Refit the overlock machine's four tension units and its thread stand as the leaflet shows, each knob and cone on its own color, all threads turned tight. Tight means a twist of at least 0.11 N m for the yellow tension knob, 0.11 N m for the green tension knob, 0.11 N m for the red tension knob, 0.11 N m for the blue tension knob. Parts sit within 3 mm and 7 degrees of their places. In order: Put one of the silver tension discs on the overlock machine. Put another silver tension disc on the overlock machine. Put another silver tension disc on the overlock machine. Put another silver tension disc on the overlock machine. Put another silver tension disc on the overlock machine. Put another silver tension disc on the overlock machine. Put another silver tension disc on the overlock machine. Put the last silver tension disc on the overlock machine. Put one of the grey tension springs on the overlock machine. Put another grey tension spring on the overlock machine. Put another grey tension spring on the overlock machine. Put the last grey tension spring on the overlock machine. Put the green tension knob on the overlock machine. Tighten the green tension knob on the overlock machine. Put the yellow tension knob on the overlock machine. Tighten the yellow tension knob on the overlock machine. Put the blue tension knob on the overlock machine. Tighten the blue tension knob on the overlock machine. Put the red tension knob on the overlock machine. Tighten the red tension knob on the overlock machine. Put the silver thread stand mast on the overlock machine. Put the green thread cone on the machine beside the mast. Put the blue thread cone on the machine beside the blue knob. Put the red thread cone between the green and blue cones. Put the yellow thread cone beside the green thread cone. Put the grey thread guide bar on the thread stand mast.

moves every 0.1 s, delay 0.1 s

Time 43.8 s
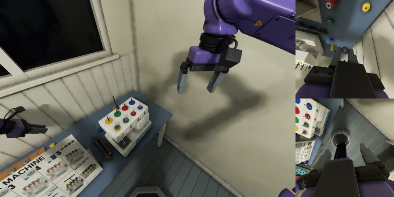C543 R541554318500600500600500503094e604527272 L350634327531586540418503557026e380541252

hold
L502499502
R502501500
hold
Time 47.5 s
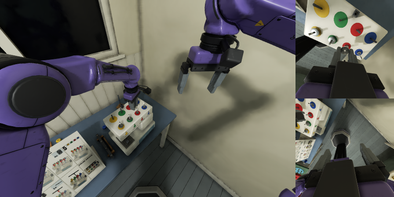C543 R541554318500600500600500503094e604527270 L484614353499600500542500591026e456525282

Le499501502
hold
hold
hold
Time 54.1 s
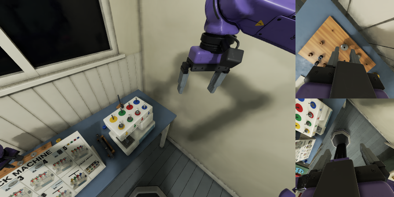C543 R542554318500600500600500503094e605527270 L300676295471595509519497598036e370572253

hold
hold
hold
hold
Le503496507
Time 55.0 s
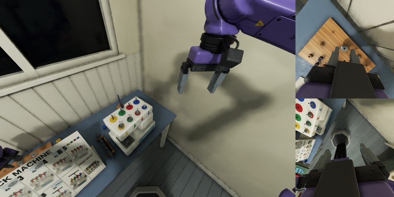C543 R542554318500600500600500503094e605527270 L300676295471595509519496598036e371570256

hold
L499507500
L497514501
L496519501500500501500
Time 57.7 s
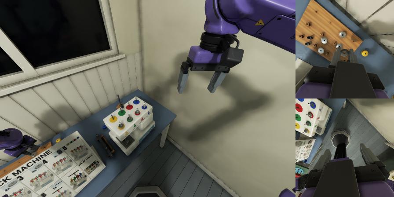C543 R542553318500600500600500503094e605527270 L329662310472596509535501594027e386544270

L564474527496510496500
L564474527496510496500e531471510
L564473527496510496500e530473507
L564473527496510497500e529476505
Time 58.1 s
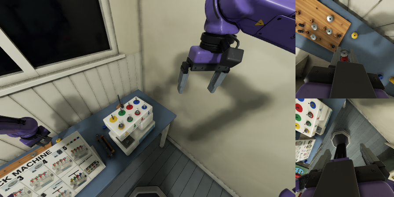C543 R542554318500600500600500503094e605527270 L349653319476597508545504589027e397534273

L564473527496510497500
L565473527496510496500
L565472527496510496500
L565473527496510496500
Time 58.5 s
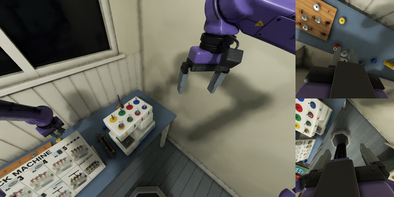C543 R542554318500600500600500503094e605527270 L370644328480598506555506584027e406527274

L564473527497510496500
L565473526497510496500
L565473526497510495500e519491501
L565473525497510496500e518493502
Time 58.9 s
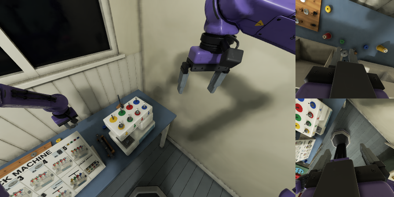C543 R542554318500600500600500503094e605527270 L390635337484599505564506577027e415522275

L565474525497510496500
L565474525497511496500
L565475525497511496500
L566475524498510496500
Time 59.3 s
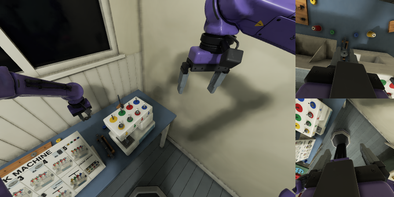C543 R542554318500600500600500503094e605527270 L412626345489599503573506569027e422521277

L566477524498510496500
L567478523498510496500
L567480522498510496500e520507514
L568482521498510496500
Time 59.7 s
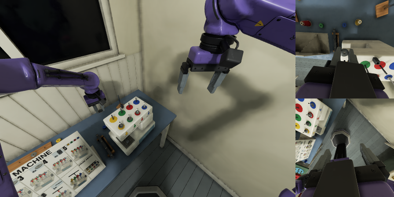C543 R542554318500600500600500503094e605527270 L433618353493600501580505560027e430522280

L568484520499510496500
L569487519499510497500
L570491517499510497500
L571494516499510497500
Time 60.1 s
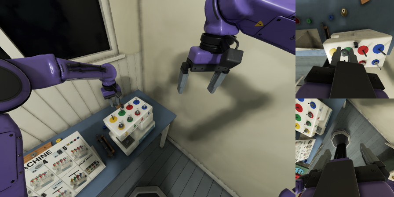C543 R542554318500600500600500503094e605527270 L456613360497600500587503550027e439526286

L572498514500510497500
L572501513500510498500
L570504511500509498500
L560507509500508499500
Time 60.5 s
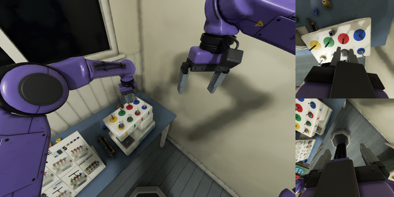C543 R542554318500600500600500503094e605527270 L480612365499600499592501540027e451534292

L547509507501506499500
L529508504
hold
hold
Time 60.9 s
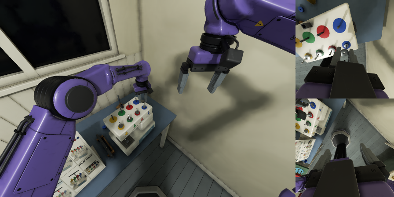C543 R541554318500600500600500503094e604527270 L495615367500600500594500534027e458540294

L499500500500500500500
hold
hold
hold
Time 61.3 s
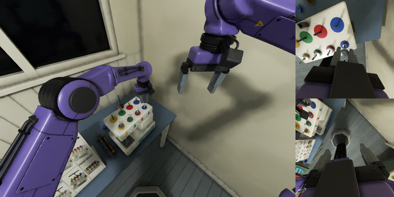C543 R542554318500600500600500503094e605527270 L495615367500600500594500533027e458540294

L500500500501500498500
L500499500503500495500
L500499500504500494500
L500499500504500493500
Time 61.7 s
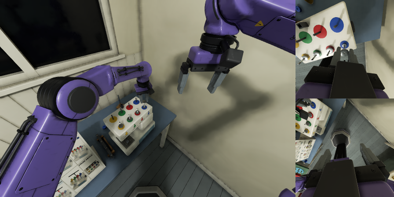C543 R542554318500600500600500503094e605527270 L495615367503600502594497534027e456538294

hold
L500500500
hold
hold
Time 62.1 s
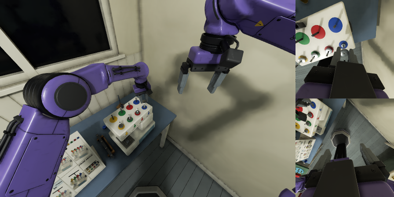C543 R542554318500600500600500503094e605527270 L495615367508600504594491533027e454536293

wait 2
L500503499
L500506499
L500510499
L500511500
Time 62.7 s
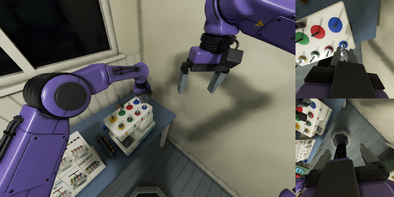C543 R542554318500600500600500503094e605527270 L495616367508600504594491533027e455537293

L500517500e498506504
L500523500e498509506
L500525500
L500523500
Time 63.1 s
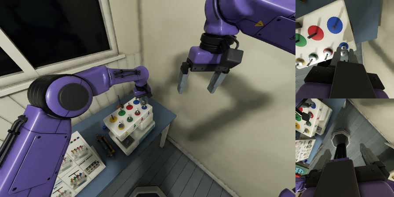C543 R542554318500600500600500503094e605527270 L495622367508600504594491533027e454539295

L500515500
L500507499501500500500
hold
hold
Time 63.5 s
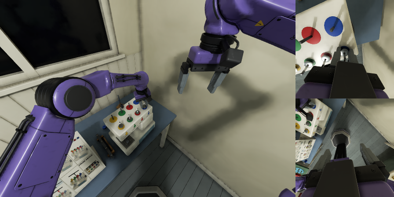C543 R542554318500600500600500503094e605527270 L495627367508600505594491533027e454540295

hold
L500500500500500500510
hold
hold
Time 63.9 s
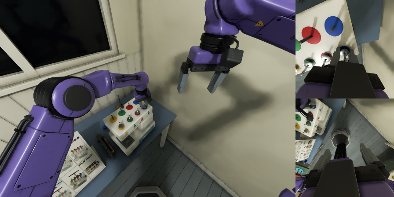C543 R542554318500600500600500503094e605527270 L495627367508600505594491533037e454540295

hold
L500497500
L500485500
L499471500
L495460499500499500500
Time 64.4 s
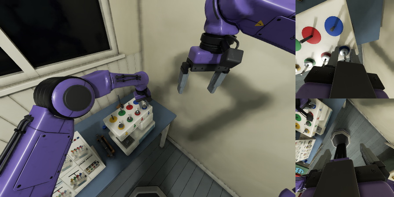C543 R542554318500600500600500503094e605527270 L495625367508600505594491533037e454539294

L487459498499498500500
L469468495499495500500
L450480493499492500500
L435492490499490501500
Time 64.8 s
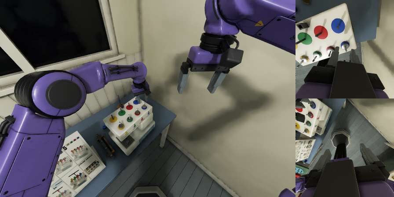C543 R541554318500600500600500503094e604527270 L490612366507600505593491536037e449532291

L429499488499489502500
L427505486498488503500
L428509485498487504500e469486486
L429514484498487505500e471489487
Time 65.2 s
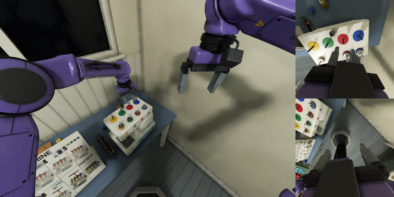C543 R542554318500600500600500503094e605527270 L467612362505600505587493548037e438525285

L429517483499487506500
L430520482499487506500
L430522481500487506500
L432524480500487506500
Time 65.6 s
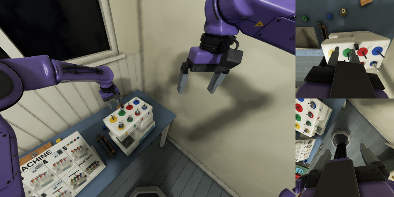C543 R542554318500600500600500503094e605527270 L443618357499600504579498561037e430523281

L433525480500488507500
L433526480500488507500
L434527479500487507500e485504499
L434528479501487507500
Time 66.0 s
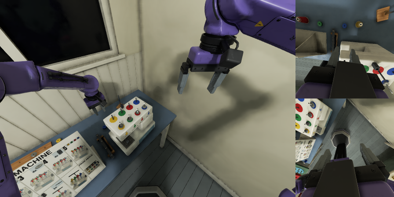C543 R542554318500600500600500503094e605527270 L421626350491600503570504571037e425523280

L434528478501487507500
L434528478501488507500
L435529477501488507500
L435529478502488507500
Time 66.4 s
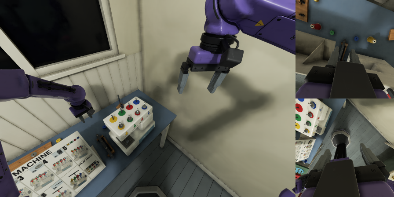C543 R542554318500600500600500503094e605527270 L399635343484599502558508581037e420525281

L435529477502488507500
L435528477503488507500
L436528476503488507500e481518509
L436528476503488507500e479521509
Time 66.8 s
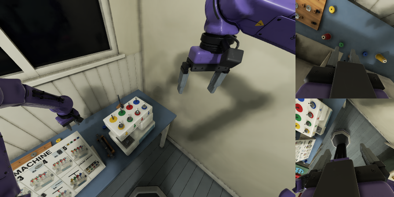C543 R542554318500600500600500503094e605527270 L378645335476597502546510588037e415530284

L436528477503488507500e478523508
L436528476503488507500e477526508
L435528476504488507500
L436528476504489507500
